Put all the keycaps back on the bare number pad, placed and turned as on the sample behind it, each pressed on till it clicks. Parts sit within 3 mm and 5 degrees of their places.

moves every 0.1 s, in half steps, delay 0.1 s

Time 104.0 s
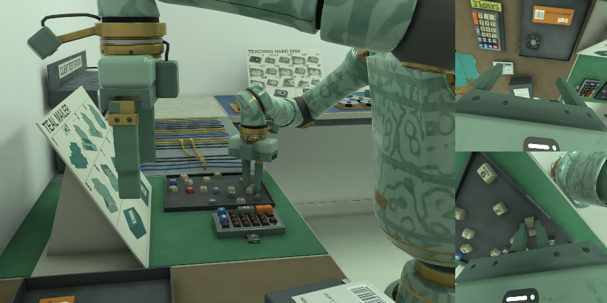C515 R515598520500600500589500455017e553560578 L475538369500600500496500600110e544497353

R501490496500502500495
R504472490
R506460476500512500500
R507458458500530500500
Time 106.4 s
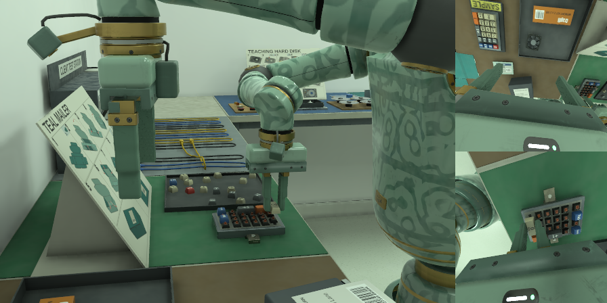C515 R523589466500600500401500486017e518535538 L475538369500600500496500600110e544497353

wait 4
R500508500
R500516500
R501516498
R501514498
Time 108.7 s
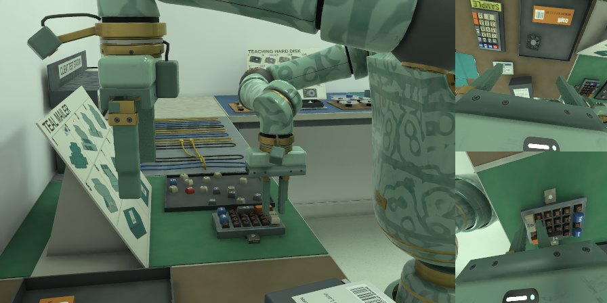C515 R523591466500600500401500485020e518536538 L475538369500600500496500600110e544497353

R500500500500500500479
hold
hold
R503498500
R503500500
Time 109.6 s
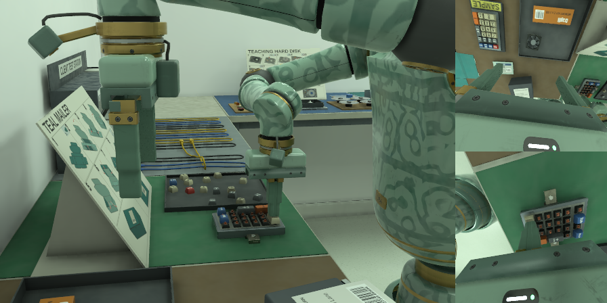C515 R523592466500600500401500485000e518537538 L475538369500600500496500600110e544497353

R502526501
R502522501
R502512501
R502500501
R502486501
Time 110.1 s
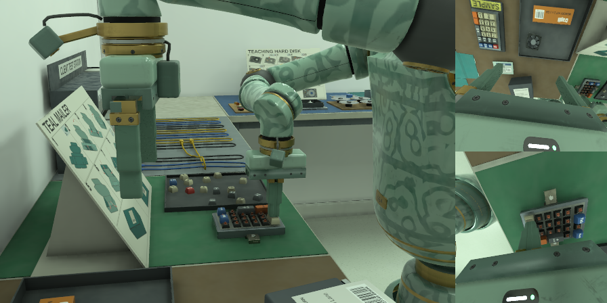C515 R522592466500600500401500485000e518537538 L475538369500600500496500600110e544497353

R502476501e496488502
R502480501e497492500
R500490500
hold
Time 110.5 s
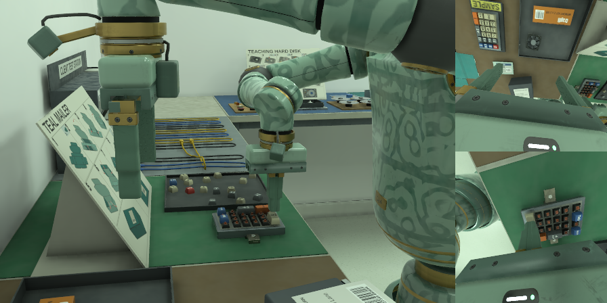C515 R523589466500600500401500485000e518535538 L475538369500600500496500600110e544497353

hold
R492490512500500500525
R479482524500496500500
R459480547500482500500
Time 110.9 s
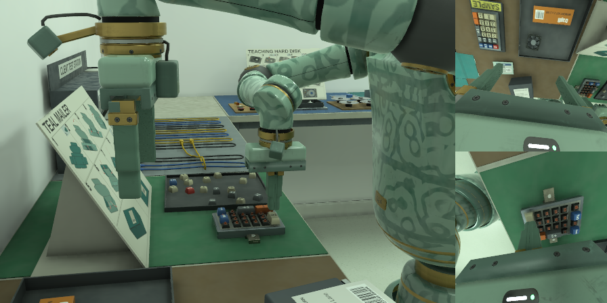C515 R522588467500600500401500485012e517534539 L475538369500600500496500600110e544497353

R442482566500464500500
R431488578500440500500
R427494583502420501500e525524565
R425498586502408501500e529532558
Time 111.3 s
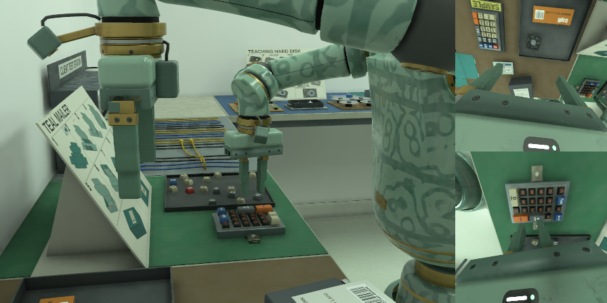C515 R511584479501600499408500461025e520534551 L475538369500600500496500600110e544497353

R425500586502402501500e529530549
R426504584502402501500e528528538
R426508584502402501500e526530528
R430514580502402501500e522532517
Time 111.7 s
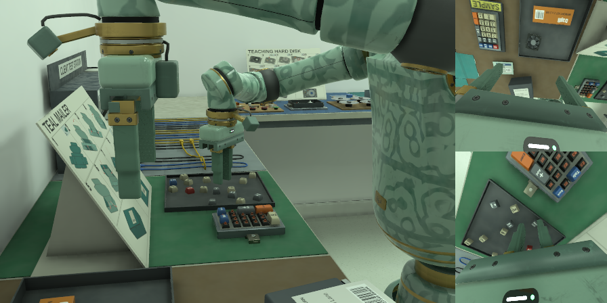C515 R495584497501600499454500411025e526540562 L475538369500600500496500600110e544497353

R435518574503404503500e519532509
R447520560503410503500
R459520547502420501500
R472518529502440501500
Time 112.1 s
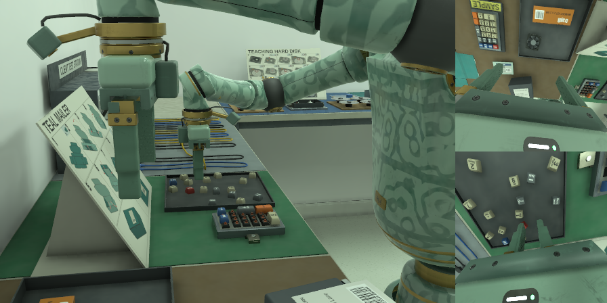C515 R481588513501600500521500402025e530546564 L475538369500600500496500600110e544497353

R483516517502462501500
R493512508502482501500
R497508503
R500504500499500502500
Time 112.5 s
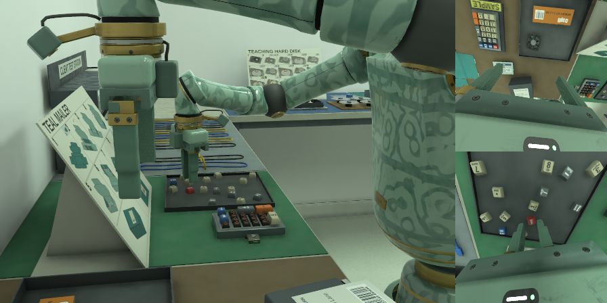C515 R477592518501600500551500414025e531549563 L475538369500600500496500600110e544497353

hold
hold
R500500500
hold
hold
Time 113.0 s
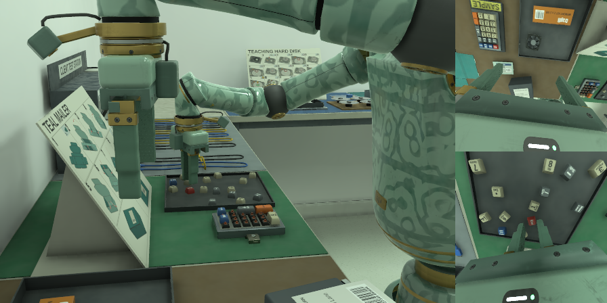C515 R477592518500600500551500414025e531550563 L475538369500600500496500600110e544497353

hold
R501508498
R501518498
R501524498
R500524500
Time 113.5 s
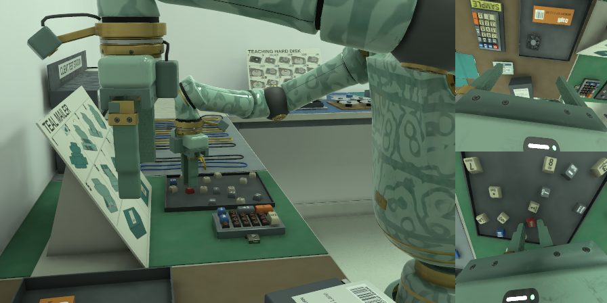C515 R477595518500600500551500414025e532551562 L475538369500600500496500600110e544497353

R500518500
R502512501
hold
hold
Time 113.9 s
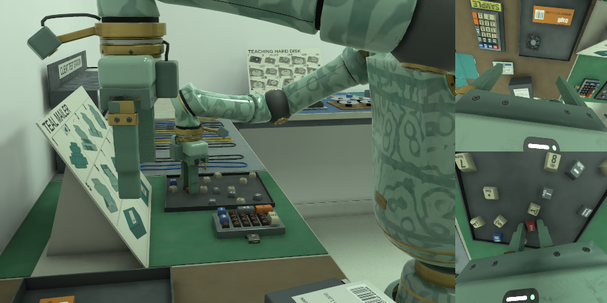C515 R477599518500600500551500414025e533553561 L475538369500600500496500600110e544497353

hold
R500498500500502500488
hold
hold
hold
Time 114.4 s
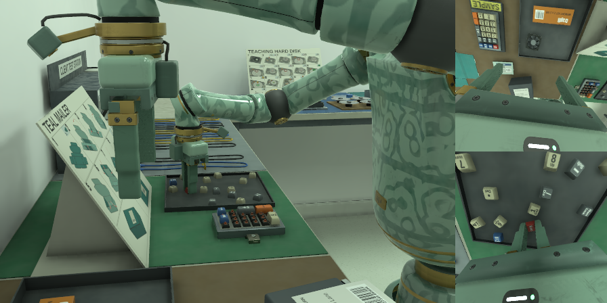C515 R477599518500600500550500413017e533553561 L475538369500600500496500600110e544497353

R503490497500500500495
R505474491
R513460474500510500500
R522452448500526500500
R529454424500550500500
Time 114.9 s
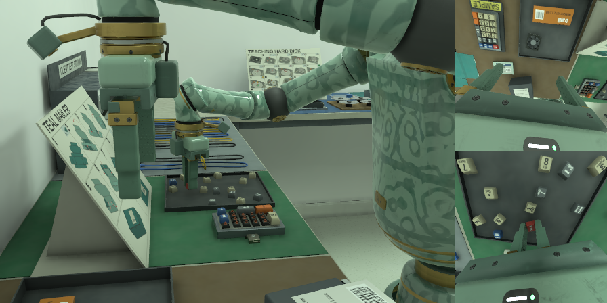C515 R478594515500600500548500412017e531551562 L475538369500600500496500600110e544497353

R533462414498572499500
R537472410498586499500e471470461
R538480408498594499500e472472454
R537486407497596500500e473472449
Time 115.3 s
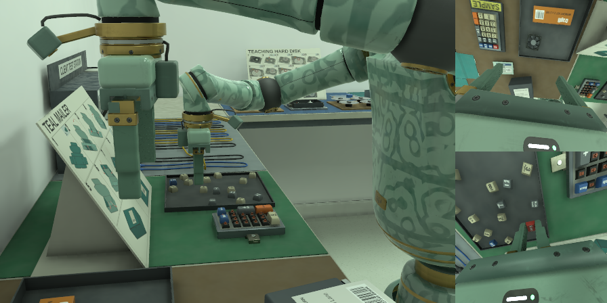C515 R484586498500600500502500400017e525544555 L475538369500600500496500600110e544497353

R537490407499598502500e474472445
R538494408498598499500
R537500410497598500500
R533506417497594500500
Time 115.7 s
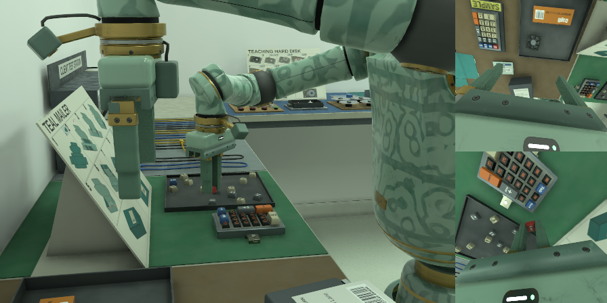C515 R492584478500600500436500423017e519538544 L475538369500600500496500600110e544497353

R527512430497586500500
R519514448497570500500
R513512467499548502500
R510510482500528500500
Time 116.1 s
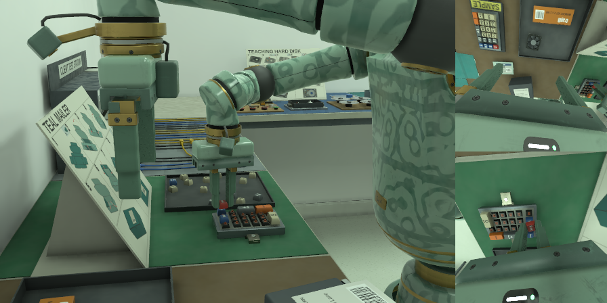C515 R497586463500600500403500474017e517534532 L475538369500600500496500600110e544497353

R504508493
R503506497
R501504498
hold
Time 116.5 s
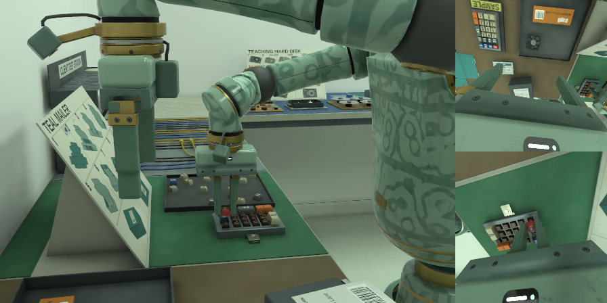C515 R498588460500600500401500487017e517534530 L475538369500600500496500600110e544497353

hold
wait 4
R502508501
R502516501
R502518501
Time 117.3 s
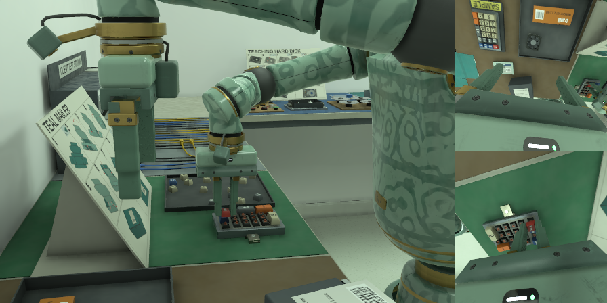C515 R498589460500600500401500486017e517535530 L475538369500600500496500600110e544497353

R500514500
R500508500e506516500
R502504501e504512501
hold
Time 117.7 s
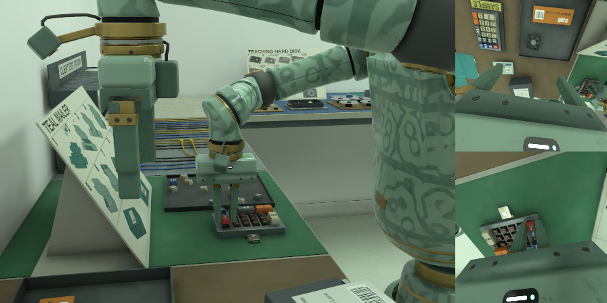C515 R498593460500600500401500486017e518538529 L475538369500600500496500600110e544497353

hold
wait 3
R500500500500498500510
R500500500500498500503
R501494498
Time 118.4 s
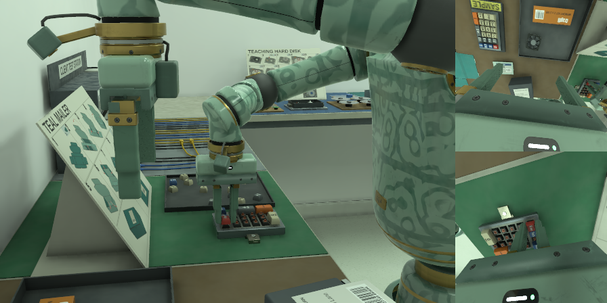C515 R498593460500600500401500486019e518538529 L475538369500600500496500600110e544497353

R501486498
R502484501
R502492501
hold
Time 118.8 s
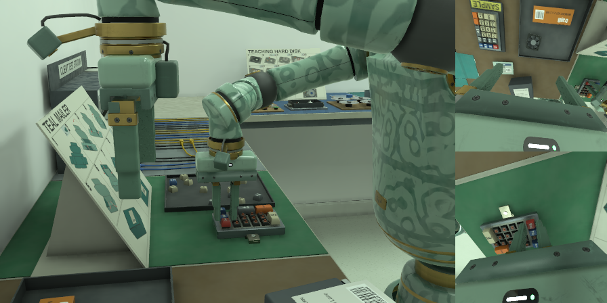C515 R498591460500600500401500485020e518537529 L475538369500600500496500600110e544497353

hold
R500498500500500500479
hold
hold
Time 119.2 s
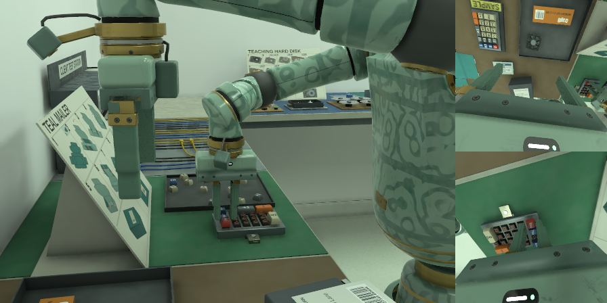C515 R498591460500600500401500485019e518537529 L475538369500600500496500600110e544497353

hold
R502506501
R502516501
R502522501
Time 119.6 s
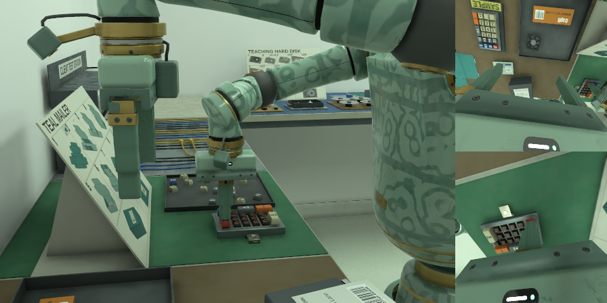C515 R498591460500600500401500485000e518537529 L475538369500600500496500600110e544497353

R501522498
R503522500
hold
R502516501
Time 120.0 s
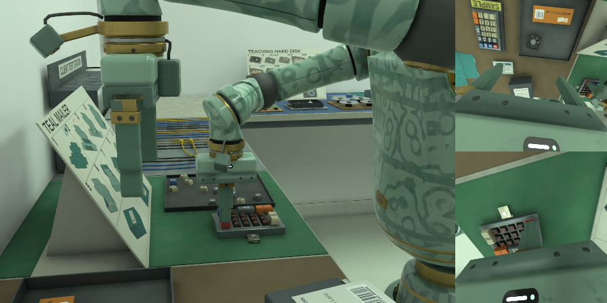C515 R498592460499600500401499485000e518538529 L475538369500600500496500600110e544497353

R502506501
R503492500
R503480500
R503474500
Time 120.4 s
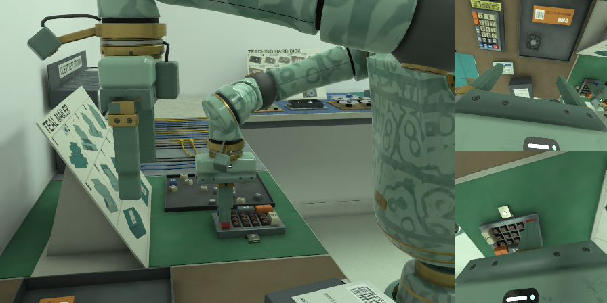C515 R498592460500600500401500485000e518537529 L475539369500600500496500600110e544497353

hold
hold
hold
hold
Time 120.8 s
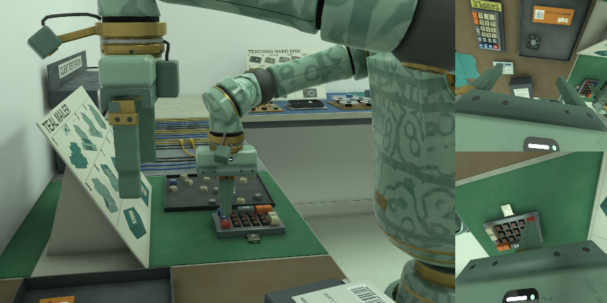C515 R498589460500600500401500485000e517535530 L475538369500600500496500600110e544497353

R498490517500500500525
R494480537
R489478567
R486482594500498500500
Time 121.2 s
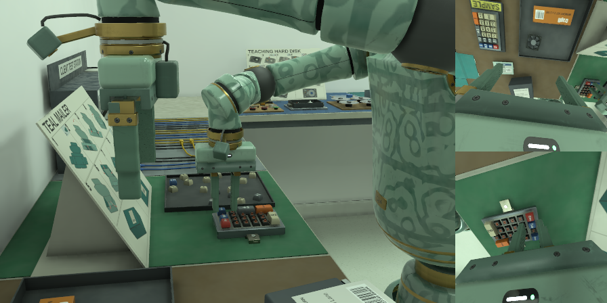C515 R498587464500600500401500485025e517534533 L475538369500600500496500600110e544497353

R482488615500496500500
R480492626500496500500e528504607
R481498630501494498500
R480502632501494498500
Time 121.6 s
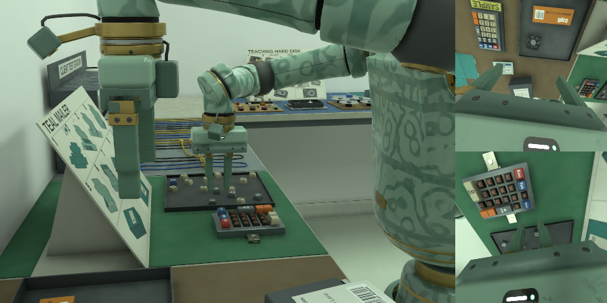C515 R494584486499600500401499483025e520533554 L475538369500600500496500600110e544497353

R478506630500494500500
R478510627500494500500
R482514620501494498500
R484516606501496498500
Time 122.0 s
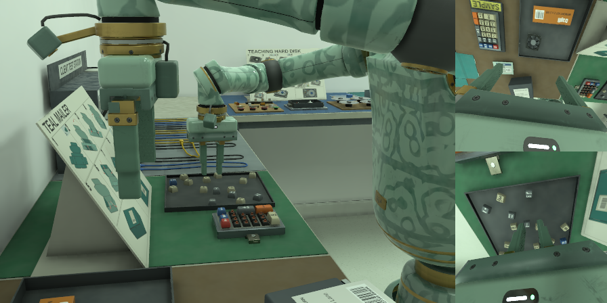C515 R490585514500600499402500479025e531534574 L475538369500600500496500600110e544497353

R487520587502496501500
R489520570502496501500
R493518544500496500500
R496516529
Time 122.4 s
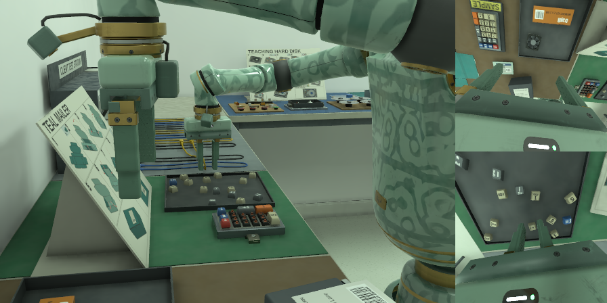C515 R487589533500600499403500475025e539535583 L475538369500600500496500600110e544497353

R499512513
R500508506
R499504502
R500502500
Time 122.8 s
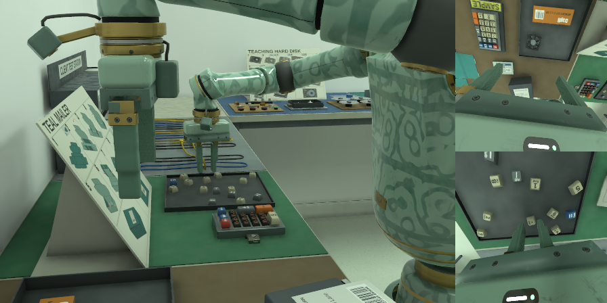C515 R486592537500600499403500474025e541536584 L475538369500600500496500600110e544497353

hold
hold
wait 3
R501508498500498500500
R503516497500496500500
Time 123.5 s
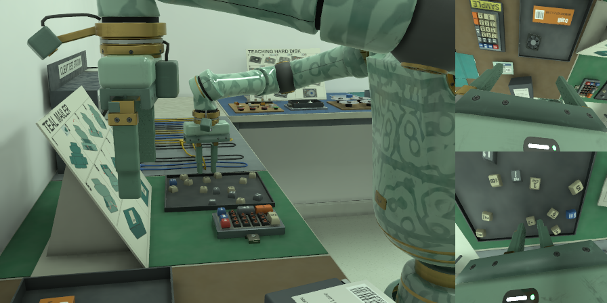C515 R486593537500600499403500475025e541536584 L475538369500600500496500600110e544497353

R503522497
R501524498
R500518500
R500510500
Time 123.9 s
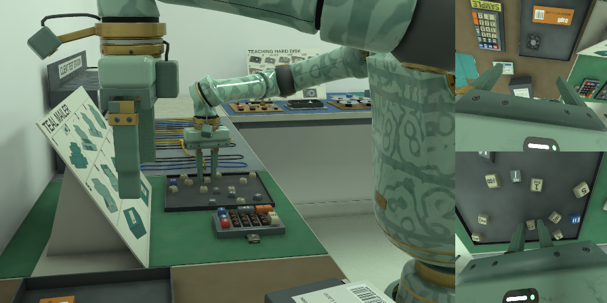C515 R486597537500600499404500473025e541538584 L475538369500600500496500600110e544497353

hold
R502502501
hold
hold
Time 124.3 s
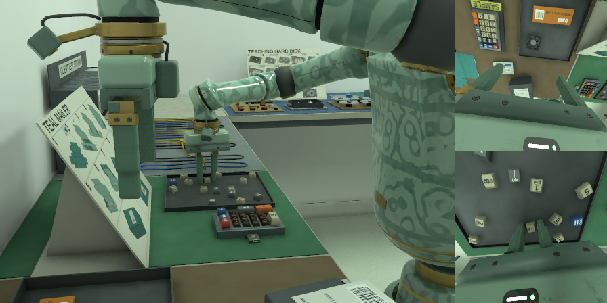C515 R486599537500600499404500473025e541539583 L475538369500600500496500600110e544497353

R501498498500500500488
hold
hold
hold
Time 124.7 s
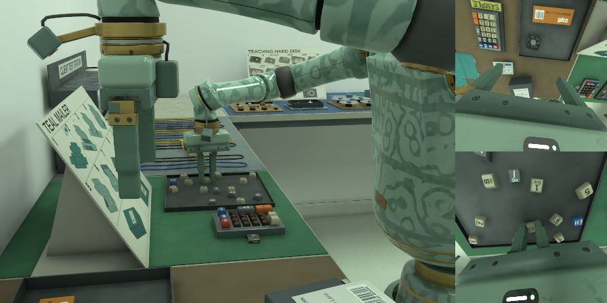C515 R486599536500600499404500473017e541539583 L475538369500600500496500600110e544497353

R501496498
R505484494500500500494
R512468484
R526456456
R541452429500502500500
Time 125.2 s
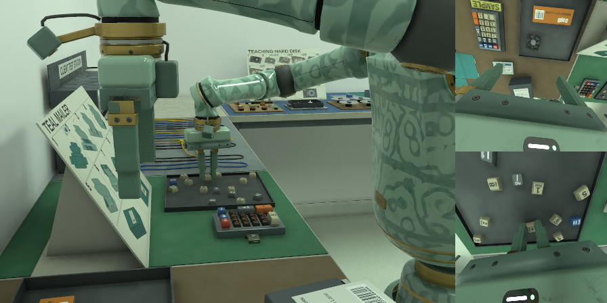C515 R487595535500600499404500473017e541538584 L475538369500600500496500600110e544497353

R554456406500504500500
R560466396500506500500e462492458
R562476390501506498500e456496448
R564482388500506497500e452496436
